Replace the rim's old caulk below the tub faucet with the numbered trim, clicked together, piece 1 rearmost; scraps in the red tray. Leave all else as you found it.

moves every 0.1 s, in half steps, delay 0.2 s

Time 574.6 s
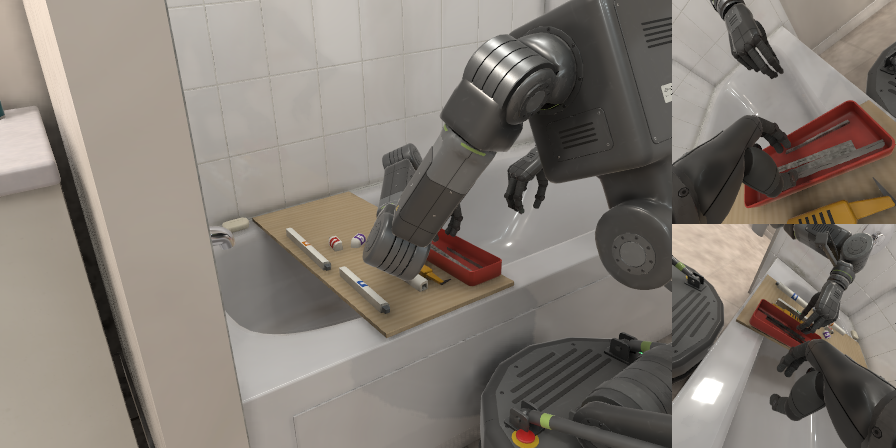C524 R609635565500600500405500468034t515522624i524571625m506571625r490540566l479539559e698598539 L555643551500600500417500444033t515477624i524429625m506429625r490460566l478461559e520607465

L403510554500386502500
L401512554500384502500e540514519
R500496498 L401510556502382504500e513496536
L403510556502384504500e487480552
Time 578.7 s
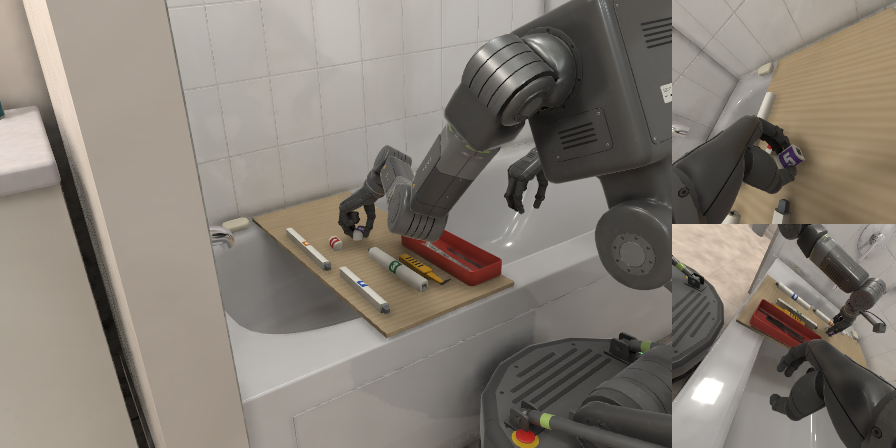C524 R609635565500600500405500468034t515522624i524571625m506571625r490540566l479539559e698598539 L507650579500600500593500463016t516471624i524439625m507439625r490459557l478458551e533602489

L552484485500402502500e522434582
L546496487500410502500e528432581
L534512489498430502500e533440567
L522530492498454500500e533452553
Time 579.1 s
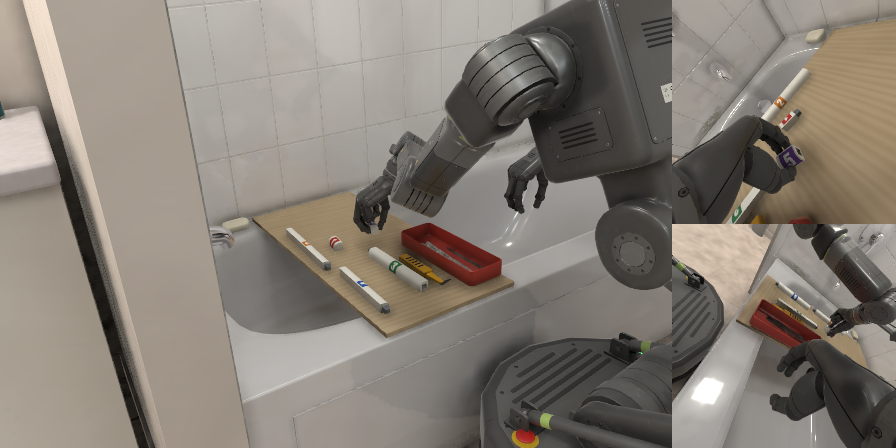C524 R609635565500600500405500468034t515522624i524571625m506571625r490540566l479539559e698598539 L515647578500600500599500513016t516471624i524439625m506439625r490458556l478458551e536594501

L512542494500476500500e529466537
L504544496500490498500e525472527
L500530496t501491498i499504499m500505498e520478520
L500516498t500499500i500501500m500501500e514482516
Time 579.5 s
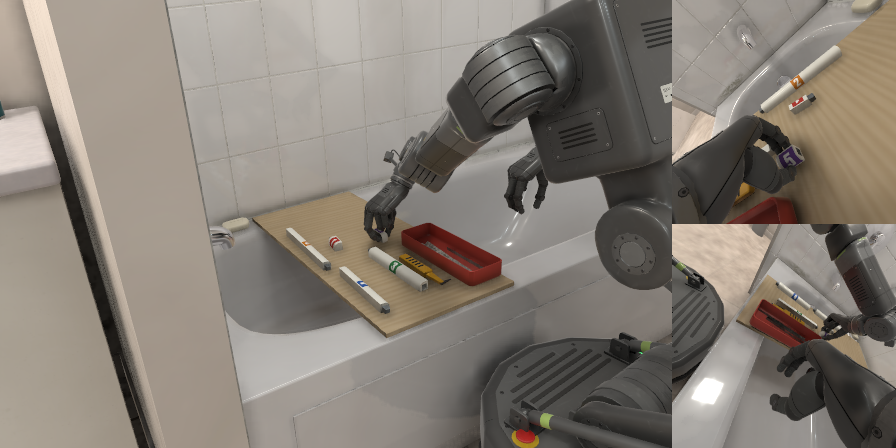C524 R609635565500600500405500468034t515522624i524571625m506571625r490540566l479539559e698598539 L520653576499600500588501547016t516471624i524439625m506439625r490458556l478458551e542585511

L500502498500500500500t500501500i500499500m500499500e506488510
Lt500501500i500498500m500498500e498494504
L498494496502500500500t500502500i500498500m500498500
L498492498t500502500i500497500m500497500
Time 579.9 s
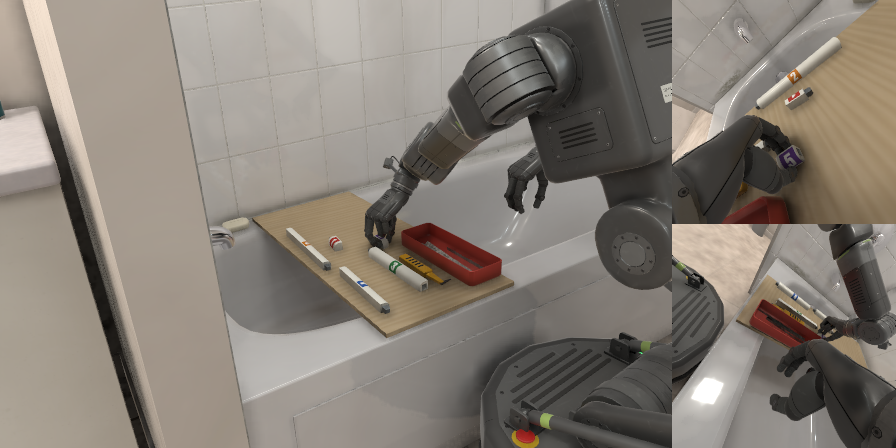C524 R609635565500600500405500468034t515522624i524571625m506571625r490540566l479539559e698598539 L520657576500600499588500548020t516473624i524438625m506438626r490458556l478458551e544582514

L500480498t500506500i500494500m500492500r500500503l500501501
L500460498t500504500i500494500r500501504l501502505e472494495
L494448498500504500500i500495500r500503505l500501504e454490491
L486448498500510500500t500502500i500495500m500496500r500501505l500501503e446486491
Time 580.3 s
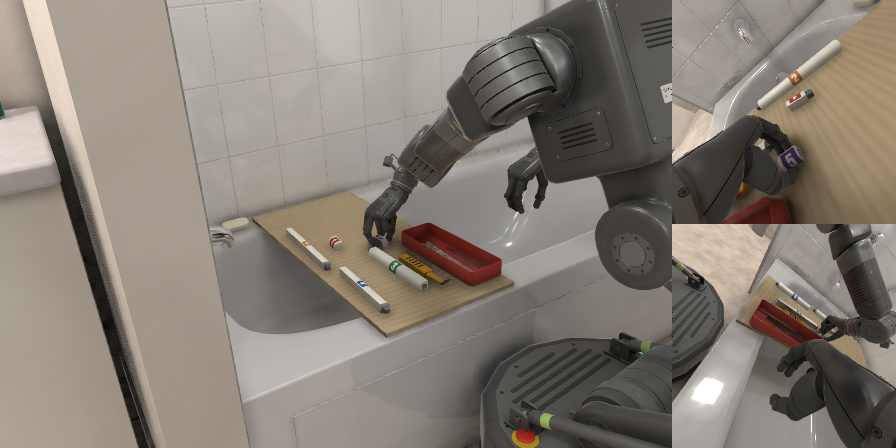C524 R609635565500600500405500468034t515522624i524571625m506571625r490540566l479539559e698598539 L520655577500600500588500548029t516477624i524433625m506432626r490458558l478459552e542583513

L468466499500522500500r500500504l500500502e438488485
L444482501500538500500r500499503e426488476
L418496502500544500500r500500502l501500502e427488472
L396502504500536498500r500500502
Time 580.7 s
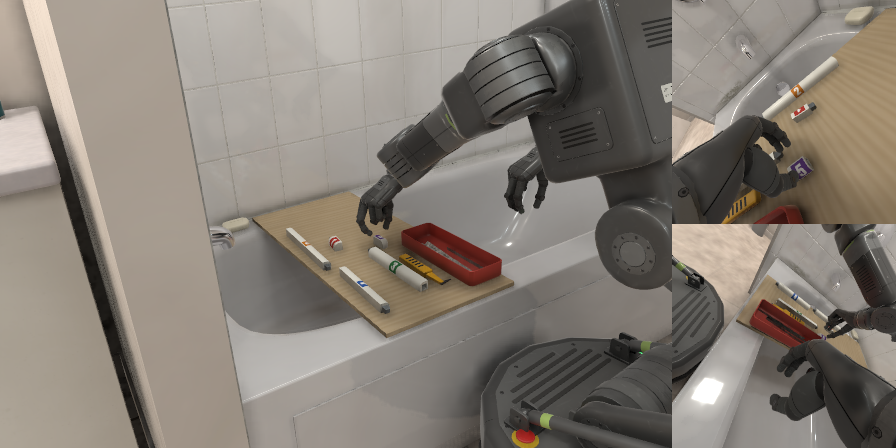C524 R609635565500600500405500468034t515522624i524571625m506571625r490540566l479539559e698598539 L516647577500600500592500539037t515479624i524427625m506427626r490460564l478460556e532581510

L394502506500522498500l500500502
L406500504
L432500503
L456500499l501501501
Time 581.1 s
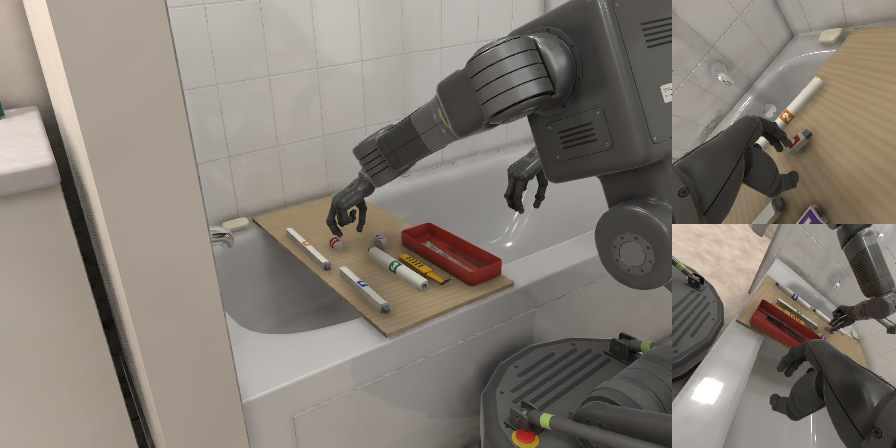C524 R609635565500600500405500468034t515522624i524571625m506571625r490540566l479539559e698598539 L500647578500600500598500520037t515479624i524427625m506427626r490460566l479460558e520578506

L480500500
hold
hold
hold
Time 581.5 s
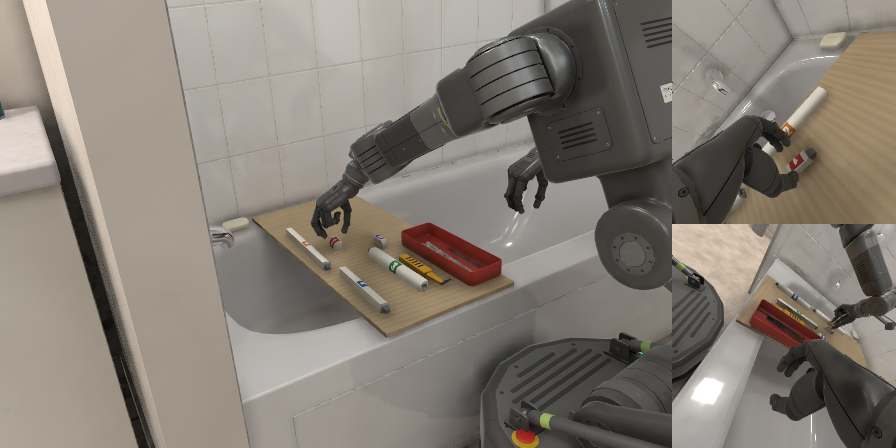C524 R609635565500600500405500468034t515522624i524571625m506571625r490540566l479539559e698598539 L490648578500600500598500519037t515479624i524427625m506427626r490460566l479461560e519577506

L500506496
L500516496t500498500i500502500m500503499
L500532496t500496500i500504500m500506500
L500542498t500496500m500505500
L502536498500500502500t499496500i500504500m500505500
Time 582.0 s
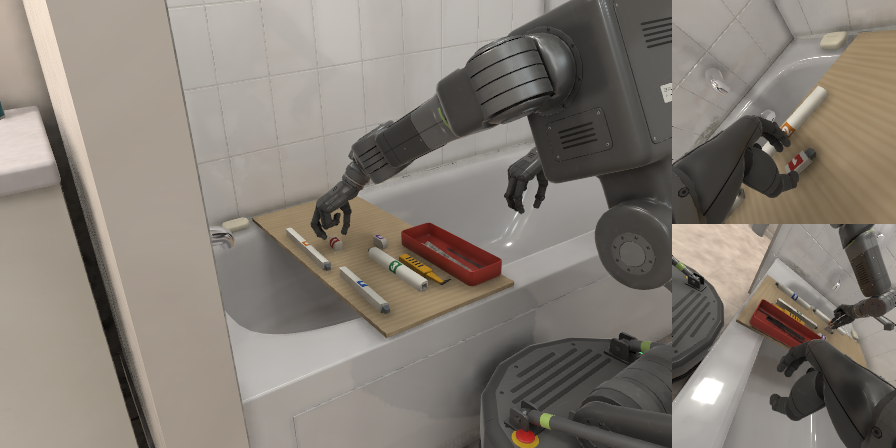C524 R609635565500600500405500468034t515522624i524571625m506571625r490540566l479539559e698598539 L490649578500600500598500519037t515479624i524427625m506427625r490460566l479461560e520577507

L502522496t499497500i500504500m500505500
L500506498t500497500i500504500m500505500
Lt500496500i500504500m500505500
Lt500496500i500504500m500505500
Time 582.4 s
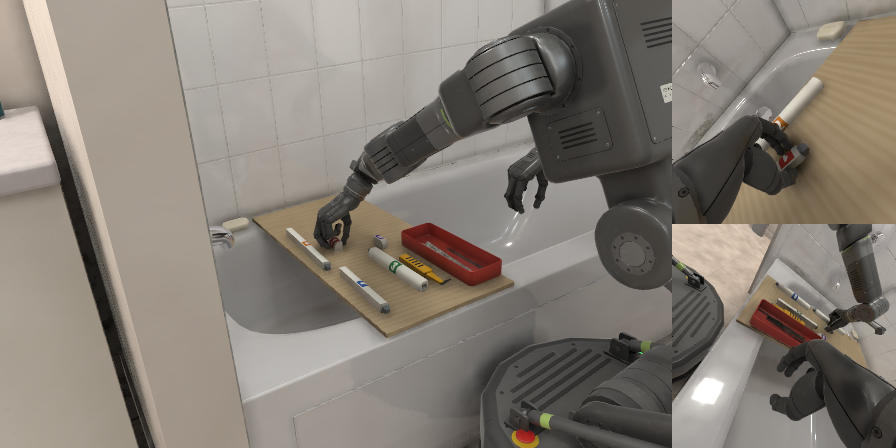C524 R609635565500600500405500468034t515522624i524571625m506571625r490540566l479539559e698598539 L490656578500600500598500519027t515475624i524431625m506433625r490460566l479461560e526578510

Lt500496500i500504500m500505500
Lt500499500i499500500m500501500
L500498496t501492498i499502499m500503498r500500499l500500499
Lt502485495i499505498m499506496r500500497l500500497
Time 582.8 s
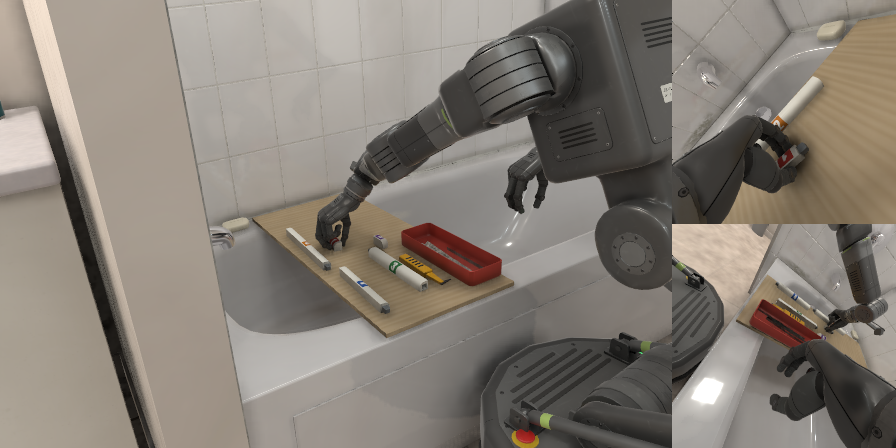C524 R609635565500600500405500468034t515522624i524571625m506571625r490540566l479539559e698598539 L490657578499600500598501519020t515473625i524436625m506439626r490460566l479461560e526578510

Lt502481494i499508498m499509496l501500497
L500490496i499508498r500500497
L500484498i499509498m500510496r500500497l501499497
L500476498t501483495
L502472498r500500497l500500498
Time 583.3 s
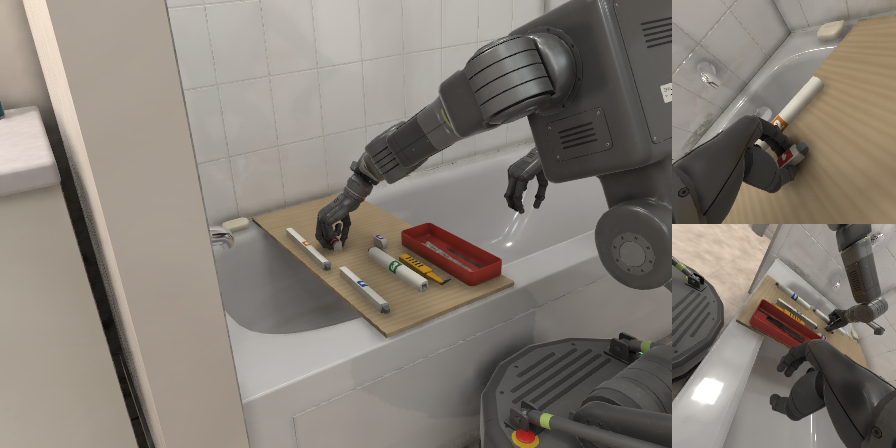C524 R609635565500600500405500468034t515522624i524571625m506571625r490540566l479539559e698598539 L490656578499600500598501519017t515470624i523436625m506439625r490460563l480461556e526578510

L500476498r500500497l500500498
hold
Lm499509496r500499497l500499498
hold
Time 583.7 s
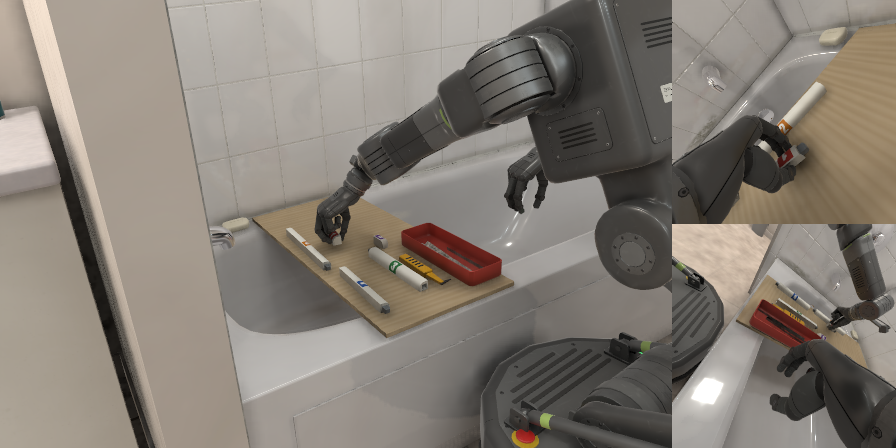C524 R609635565500600500405500468034t515522624i524571625m506571625r490540566l479539559e698598539 L490652578499600500598501519017t515470624i524437625m507439625r490460560l479461554e522578508

hold
L504496492500510500500r499499499l500499499
L506494486500524500500
L509492476500544500500e423512432
L513488468500562498500r500498499l500499500e410506416
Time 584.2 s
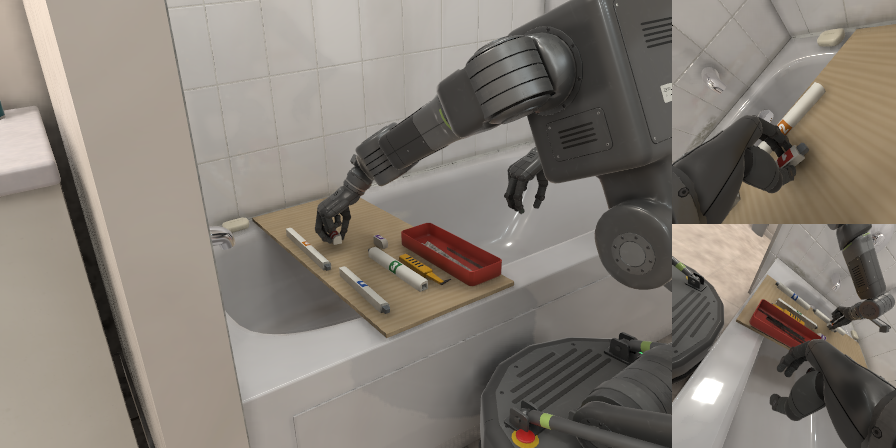C524 R609635565500600500405500468034t515522624i524571625m506571625r490540566l479539559e698598539 L490652578499600500599501515017t515470624i524437625m506439625r490459557l479459551e521578507

L521486458500584498500e402500396
L527484451500602498500e404490382
L529482445500614498500e409476380
L529484443500618498500e418462386
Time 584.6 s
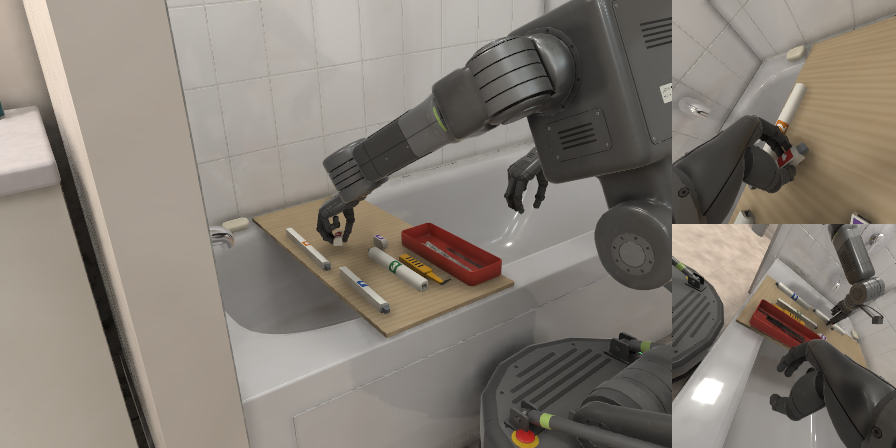C524 R609635565500600500405500468034t515522624i524571625m506571625r490540566l479539559e698598539 L493650572499600500596501472017t515470624i524437625m506439625r490457556l478458551e505580492

L529484445500618498500e430450398
L531484447500616498500e444442419
L529486451500608498500e455438441
L525490455500598498500e467434469
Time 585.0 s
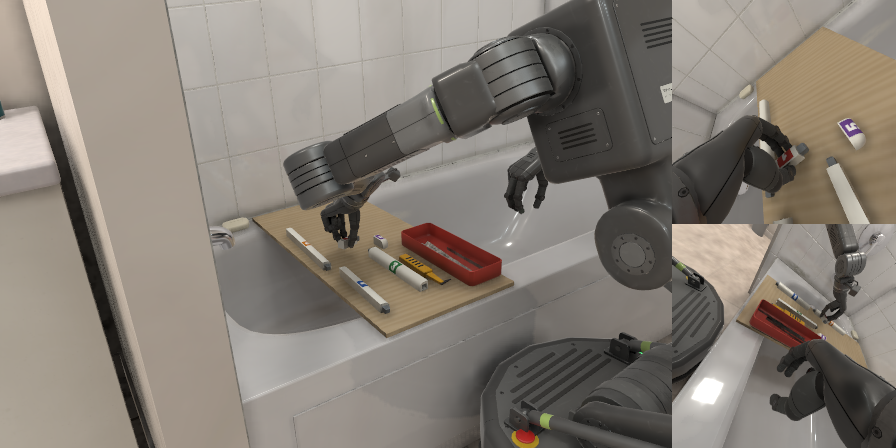C524 R609635565500600500405500468034t515522624i524571625m506571625r490540566l479539559e698598539 L499648561499600499550500414017t515470624i524437625m506439625r490457556l478458551e490574471

L521494460500588498500e474430493
L517494468502574498500e482432512
L513496474502560498500e490444520
L508496478500552498500e496468514
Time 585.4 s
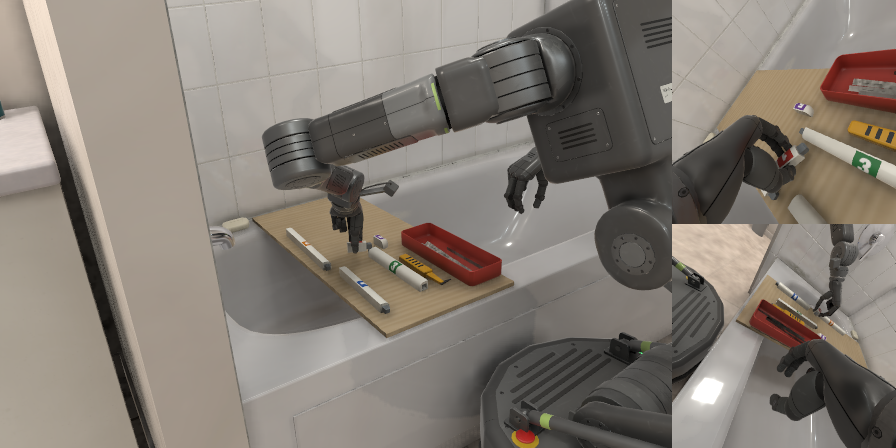C524 R609635565500600500405500468034t515522624i524571625m506571625r490540566l479539559e698598539 L504647552499600499490499401017t515470624i524437625m506439625r490457556l478458551e482562463

L510496480500550500500e500502496
L515496476500558500500e504540478
L521498468500570500500e511558472
L521498460500582498500e512550484
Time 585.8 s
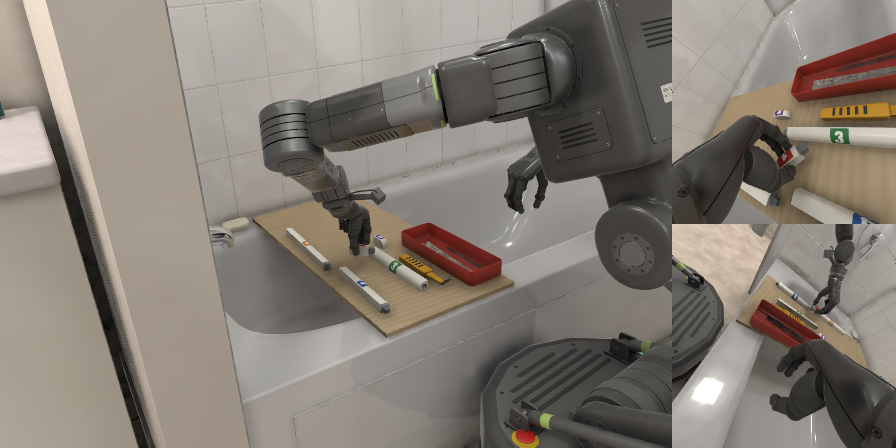C524 R609635565500600500405500468034t515522624i524571625m506571625r490540566l479539559e698598539 L506646548499600500457499410017t515470624i524437625m506439625r490457556l478458551e481555464

L521506462500576498500
L517518470502564498500
L510536482500542500500
L504548490500522500500t501486496i499506498m500507497
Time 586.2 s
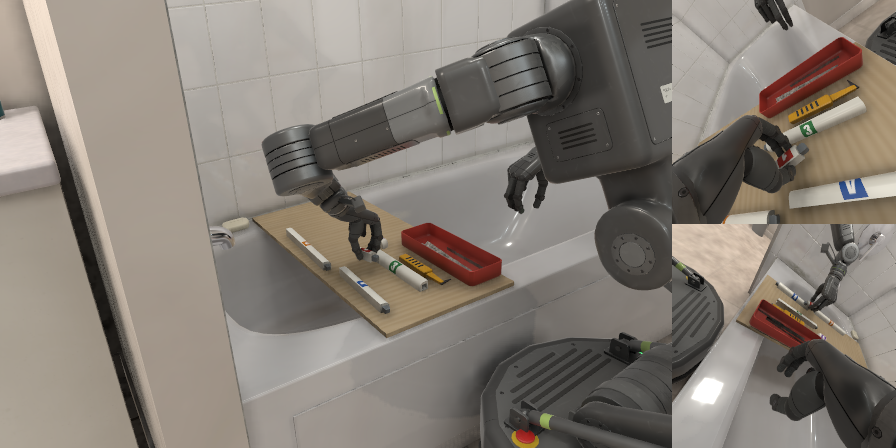C524 R609635564500600500405500468034t515522624i524571625m506571625r490540566l479539559e698598539 L509647541500600500420500440017t515470624i524437625m506439625r490457556l478458551e483563461

L502544496t500495499i500502499m500503499
L502532498t500501500i500499500m500499500
L500512500t500501500i500499500
Lt500501500i500498500m500498500
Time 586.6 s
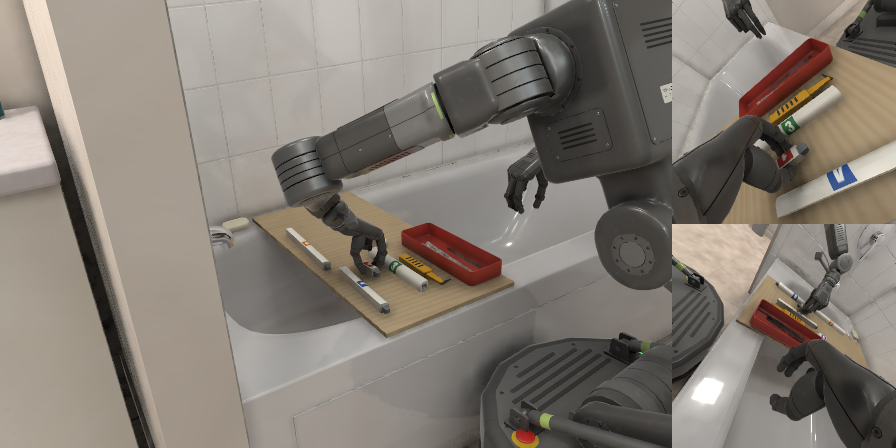C524 R609635565500600500405500468034t515522624i524571625m506571625r490540566l479539559e698598539 L510655540500600500412500452017t515471624i524437625m506439625r490457556l478458551e486570464

L500496500t500502500i500497500m500498500
L500492500t500505500i500495500m500494500r500501501l500500501
L500482500t501507500i500494500m500491500r500502504l501502503
L500468498t501501500i500499500m500496500r500501503l501503504
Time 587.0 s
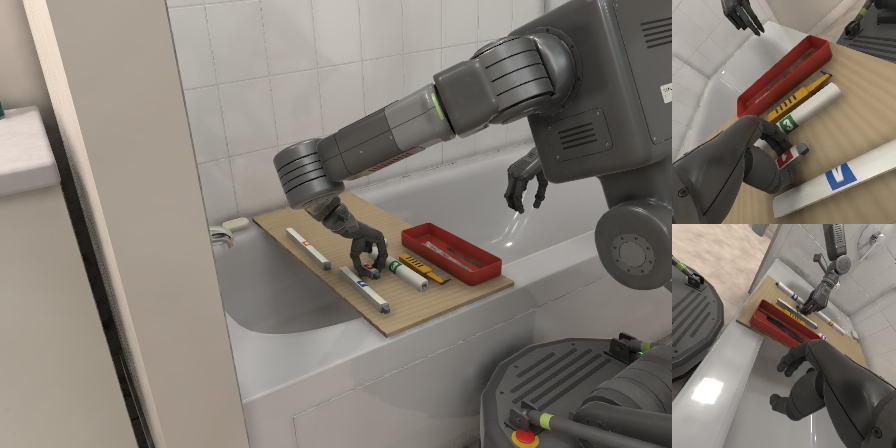C524 R609635565500600500405500468034t515522624i524571625m506571625r490540566l479539559e698598539 L510657540500600500412500452023t514473624i524434625m506436625r490457556l478458551e486571464

L498454500502500502500t500503500i500496500m500495500r500502506l500501504e486472494
L494446504504500502500t500501500r500500504l500501503e486468494
L478456518508502504500t500502500i500497500r500500504e492478500
L459476531514502508500r500500502l500500502e500494506
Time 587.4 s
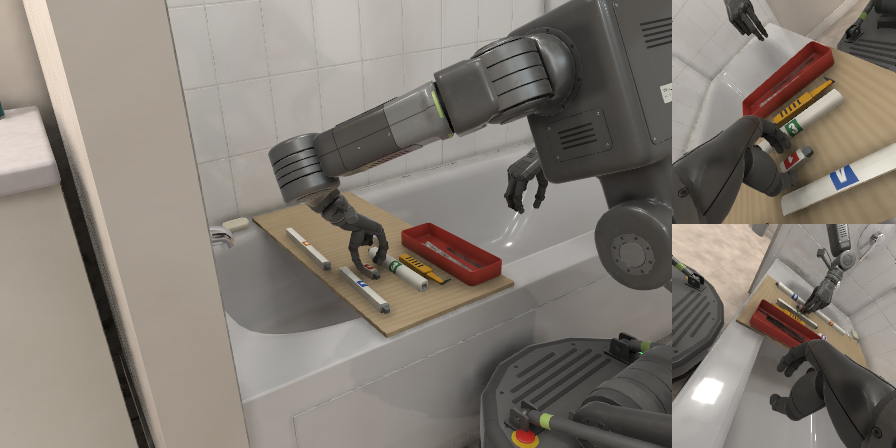C524 R609635565500600500405500468034t515522624i524571625m506571625r490540566l479539559e698598539 L510651540499600501412500452034t515478624i524429625m506429625r490459561l478460555e485568463

L435492549524504513500r500500502l501500502e506508514
L419498562532504517500e510516518
L408500570536504517500r500500502l501500502e515522526
L404502572536504519500r500501501e519528536
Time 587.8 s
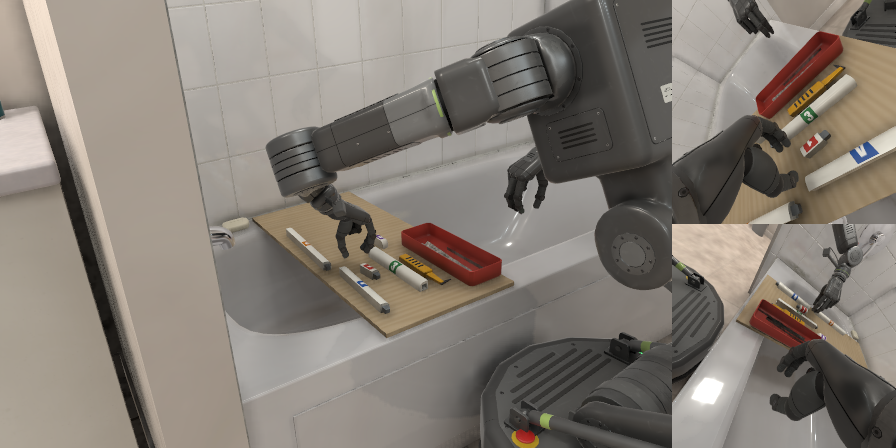C524 R609635565500600500405500468034t515522624i524571625m506571625r490540566l479539559e698598539 L501646547494599512411500454036t515479624i524427625m506427625r490459564l479461558e484565463

L406500570532504517500r500501501l500500501e525528547
L419502562526502515500e529526555
L441500547516502508500
L461498529510500504500
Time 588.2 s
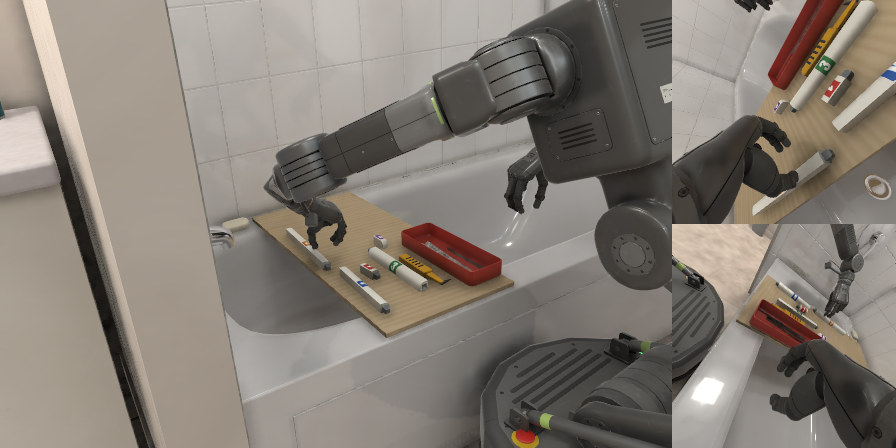C524 R609635564500600500405500468034t515522624i524571625m506571625r490540566l479539559e698598539 L483647562484593533410500456036t515479624i524427625m506427625r490460566l479461560e487570469

L482496514504500502500
hold
hold
hold
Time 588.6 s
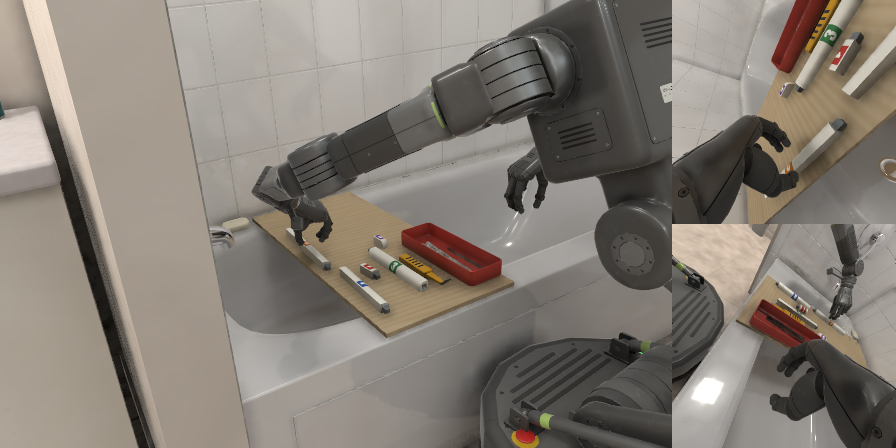C524 R609635565500600500405500468034t515522624i524571625m506571625r490540566l479539559e698598539 L476647567482591538410500456036t515479624i524427625m506427625r490460566l479461560e491572477

L502502502
L502510504
L504528506
L502540504t500497500i500502500m500503500
L502542502t500495500i500505500m500505500
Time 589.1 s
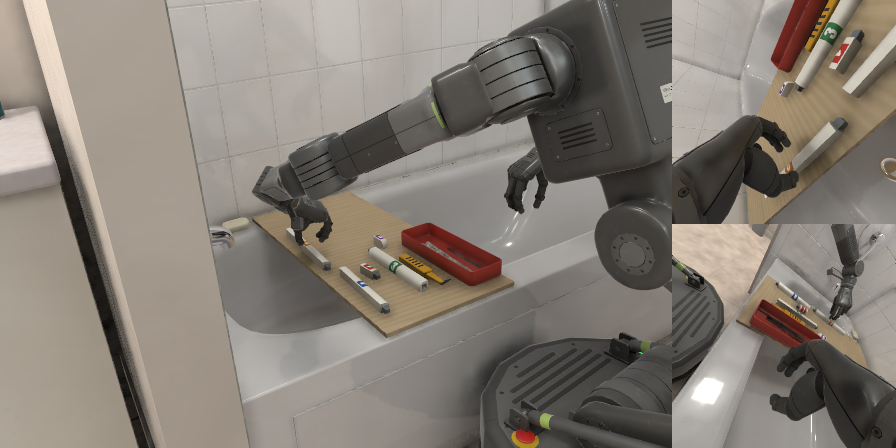C524 R609635565500600500405500468034t515522624i524571625m506571625r490540566l479539559e698598539 L476648568481591538410500456036t515479624i524427625m506427625r490460566l479461560e492572478

L502532500m500505500
Lt500496500i500505500m500505500
L502504498t500496500i500505500m500505500
L500500496t500496500i500504500m500505500
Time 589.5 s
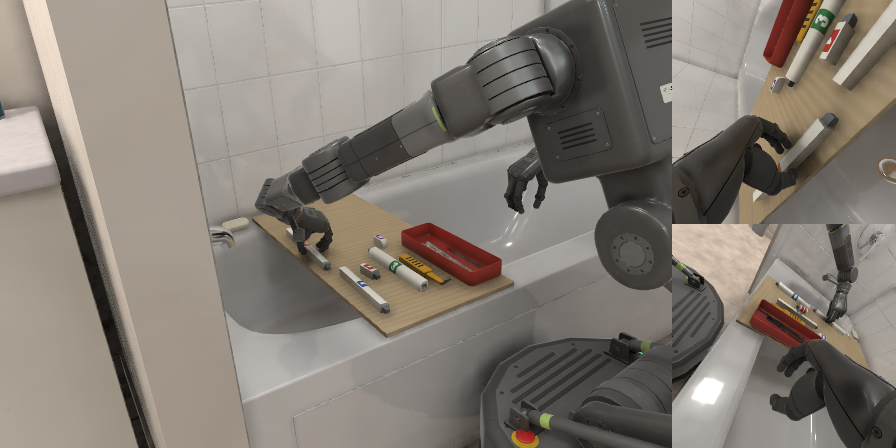C524 R609635565500600500405500468034t515522624i524571625m506571625r490540566l479539559e698598539 L476655569482591538410500456028t515475624i524431625m506431625r490460566l479461560e497576484

Lt500496500i500505500m500505500
Lt500496500i500506500m500505500
Lt500501500i500506500m500501500
Li500508499
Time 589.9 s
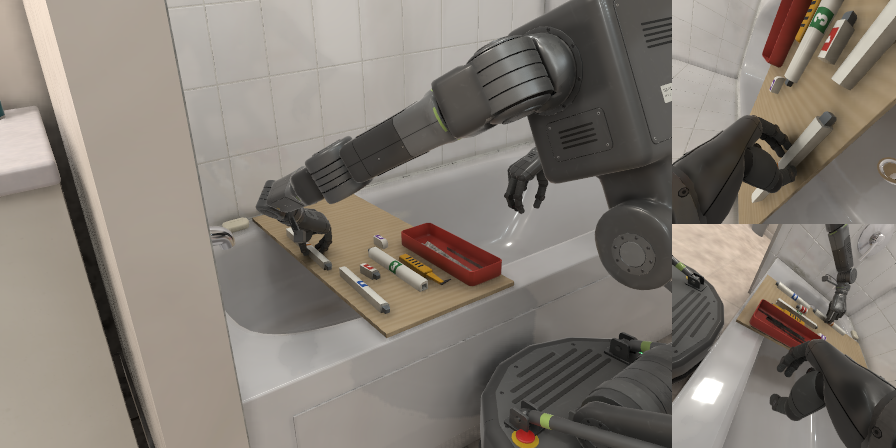C524 R609635565500600500405500468034t515522624i524571625m506571625r490540566l479539559e698598539 L476656569482591538410500456020t515471624i524434626m506437626r490460566l479461560e498577485

Li500509499
L496494496i500509499
L496482494i499510499
L498462494t500493499i499505498m500503499
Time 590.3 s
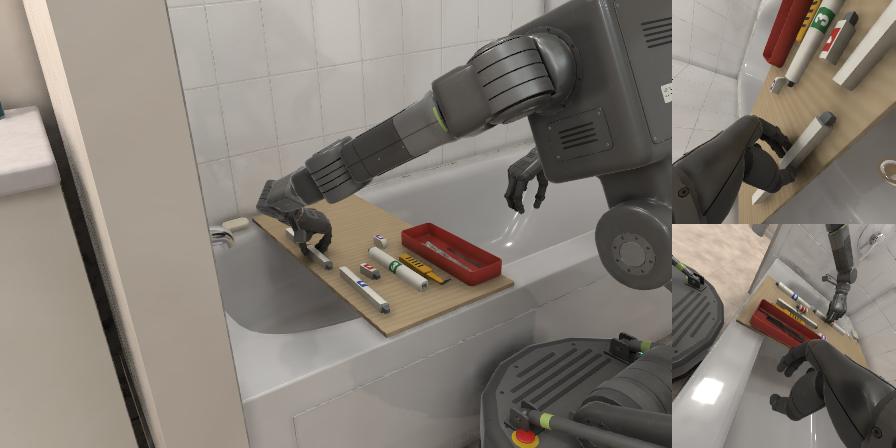C524 R609635565500600500405500468034t515522624i524571625m506571625r490540566l479539559e698598539 L476655569482591538410501456020t515473625i524437627m506438626r490460566l479461560e498577485

L504444494t501485497i498505498m500506498r500500497l500500498
R494498496 L516450482t502484496l501500497e461472451
R480502494500496500500 L531470467t502489497m500503499r500500497
R454504487500492500500 L549488445500500500500t503489497i499508497m500503498r500500497l501499497
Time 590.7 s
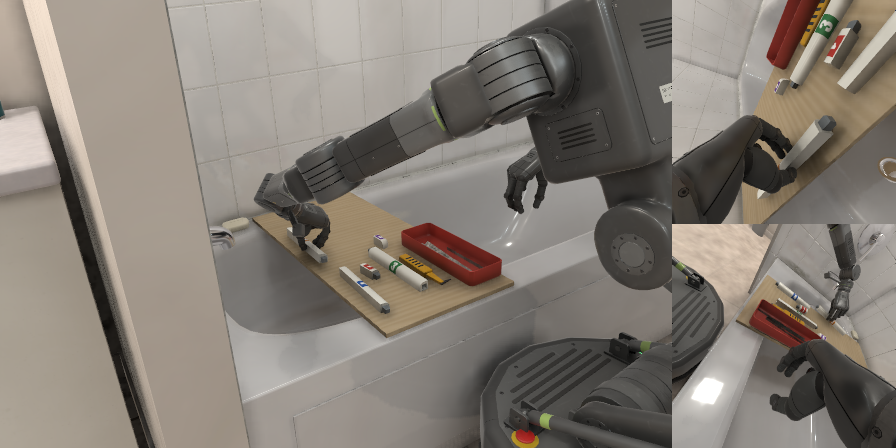C524 R609635565500600500405500468034t515522624i524571625m506571625r490540566l479539559e698598539 L476650568481591538410500456016t514472625i524440626m506440625r490460566l479461559e494574480

R430506483500488500500 L566496425t503487497i498510497m500505498r500500497
R405510474500484500500 L580496410t503485496i498511496r500500497l500500498e468480397
R387512470500482500500 L588496404t503483495m499506497r500500497l500500498e474474401
R377512467500480500500 L590496404t503481494i498512496m499507497l500500498e480472412
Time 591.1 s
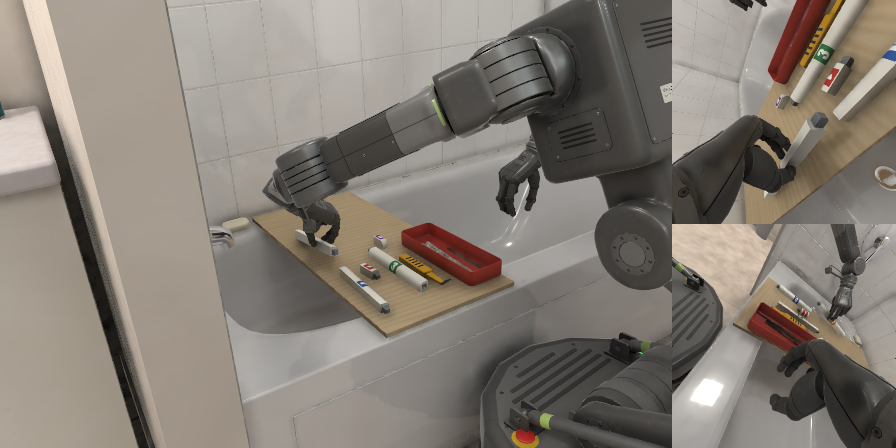C524 R602636563500600500407500464034t515522624i524571625m506571625r490540566l479539559e691601541 L484647560481591538410499456015t515471624i524439626m507441625r490460561l479460555e486571465

R375512467502480502500 L590498404r500499497l500499498e488474420
R377512467502480502500 L588498404498498500500l500499498e491472430
R375512467500482502500 L590496404498496500500t504482494e493470438
R375514467500486500500 L590498404496494498500r499499499l500499499e497474444
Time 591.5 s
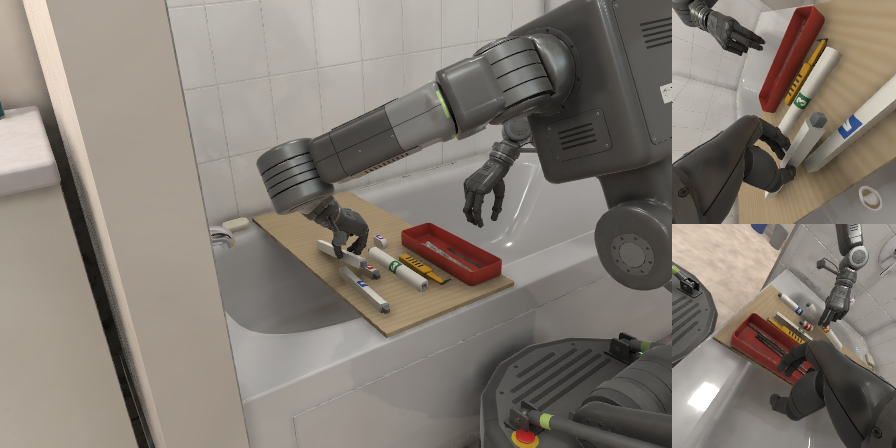C524 R579639557501600500412501453034t515522624i524571625m506571625r490540566l479539559e669608546 L500647541481591538410499456015t514470624i525439626m506441625r490460558l479460553e482565447

R375514467500490502500e384496508 L590498404496492496500
R375512467e390484512 L590498404496490496500
R377514467 L592500404496488496500t503485495i498511496m500506497r500498499
R377512467 L588498408494488498500t503488497i498510497m500504498
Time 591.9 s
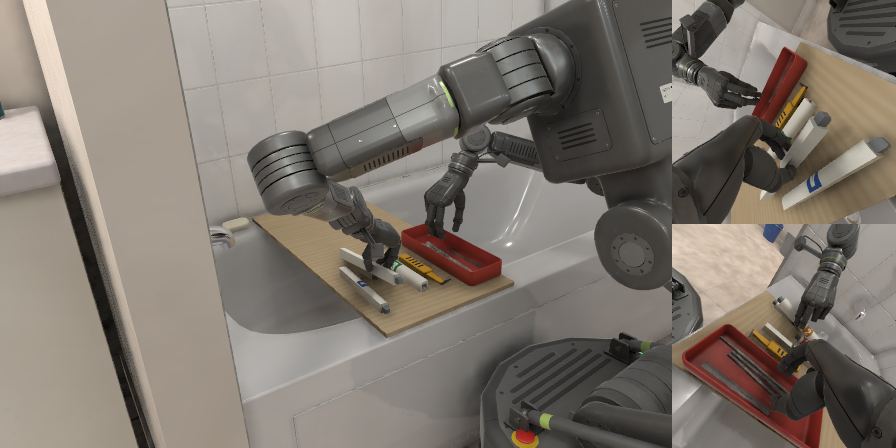C524 R558642552501600500417501444034t515522624i524571625m506571625r490540566l479539559e646609548 L514647525480591536412499453014t515470624i525439626m506441625r490459557l478459551e481560435

R377512467500500502500 L582498414494488498500
R379512467e390456498 L568502427496490498500
R387512470e398440510 L551510445498492498500i498509497
R406510478e414440514 L531528467
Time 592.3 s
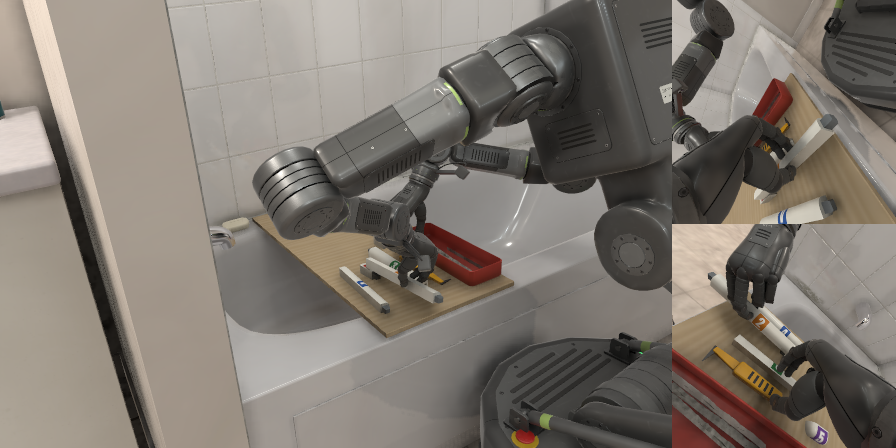C524 R532645545501600500418500443034t515522624i524571625m506571625r490540566l479539559e625605547 L533647505480593531416500446015t515471624i525440626m506441624r490457556l478458551e486563421

R430506485e432450505 L516540484
R460504491e460470503 L506542494
R482500496e480482504 L504530498
R496500498e494492504 L502514500
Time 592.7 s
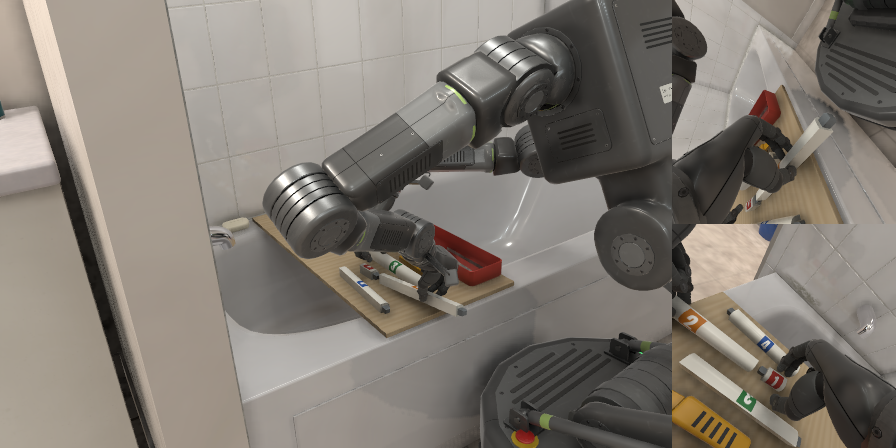C524 R513647540501600500418501443034t515522624i524571625m506571625r490540566l479539559e607595549 L539651497479593530418500443015t515471624i525439626m506441624r490457556l478458551e489567416

R500498500
L500502500498500500500t502483495i498509497
Lt502481494i498510496m500504499
Lt503479494i498511496m500505499
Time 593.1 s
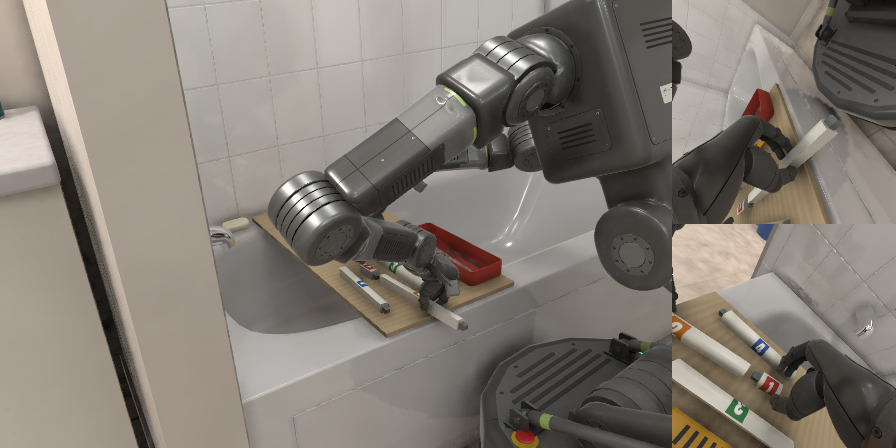C524 R510648540500600500418500443034t515522624i524571625m506571625r490540566l479539559e605592549 L540655497479593530418500443015t516472624i524440626m506442624r490457556l478458551e490569417

Lt503480494
hold
hold
R504496500
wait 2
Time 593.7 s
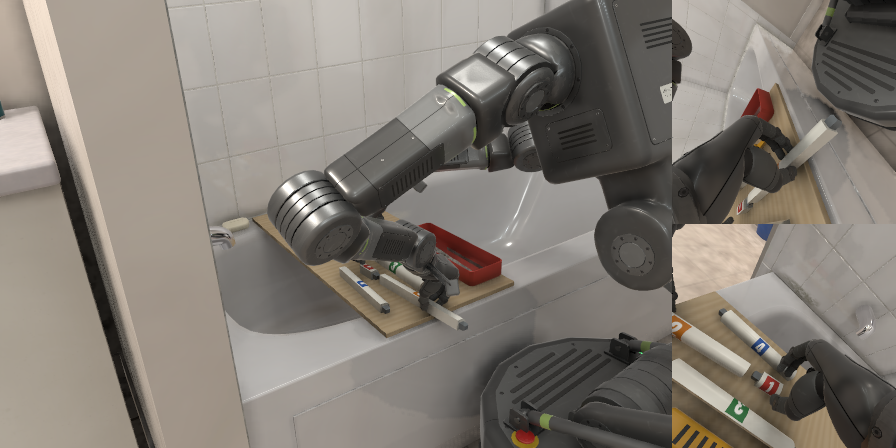C524 R510648540500600500418500443034t515522624i524571625m506571625r490540566l479539559e605592549 L540655497480593530418500443015t516471624i525440626m506442624r490457556l478458551e490569417

hold
R500504498500502500500t500502500i500498500m500498500
R498514496t500506499e494496500 L496502502
R500532496500504500500t500502500e492494500 L492502508
R500542498e490492500 L486502514
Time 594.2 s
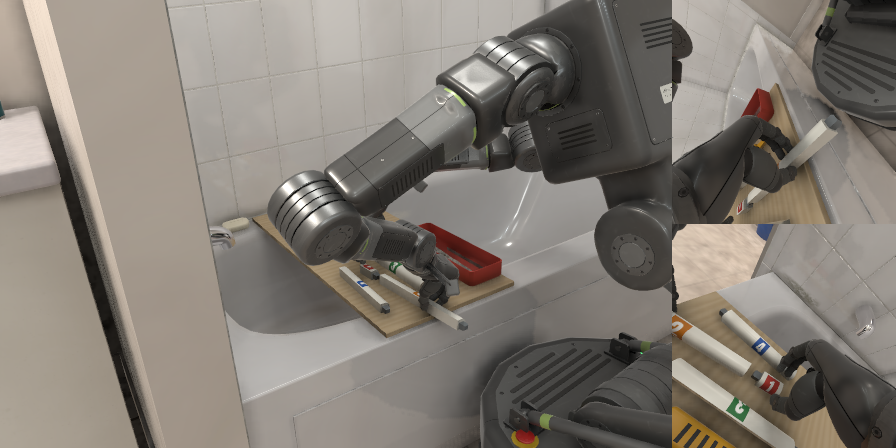C524 R510648540500600500418500443033t515523624i524571625m506571625r490540566l479539559e605592550 L540655497480593530418500443015t516471624i525440626m506442624r490457556l478458551e490569417

R502538500e490494498 L482502522
R500524500e490494498 L481502524
Re494496500 L484502522
L488502516
